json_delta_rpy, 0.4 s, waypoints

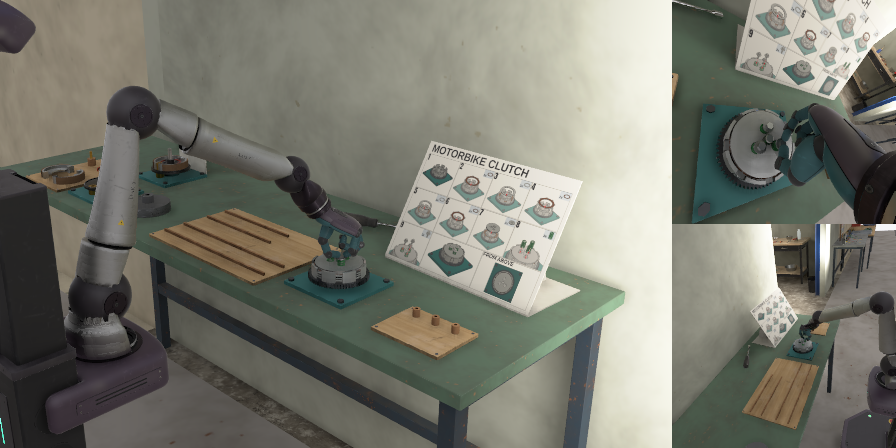R 563 -149 63, -1 1 -100, 83 -56 -1, 0, tips 17 35 105, 20 56 107, 6 45 62, -10 43 56, -22 42 51. Base. Camera -635 -1314 787, 66 66 -36, 70 -71 0

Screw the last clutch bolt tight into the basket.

{"arm": {"position": {"x": -1.5, "y": 3.7, "z": -1.2}, "rotation": {"roll": -0.5, "pitch": -0.4, "yaw": -52.8}, "thumb": {"thumb_x": 1.7, "thumb_y": 6.9, "thumb_z": -3.0}, "index": {"index_x": 0.4, "index_y": -9.1, "index_z": -4.5}, "middle": {"middle_x": 0.0, "middle_y": -0.7, "middle_z": 0.8}, "ring": {"ring_x": -0.1, "ring_y": 0.3, "ring_z": -0.2}, "little": {"little_x": 0.7, "little_y": -0.9, "little_z": 0.6}}, "base": {"forward": 0.1, "left": 0.2, "turn_left": 0.1}}
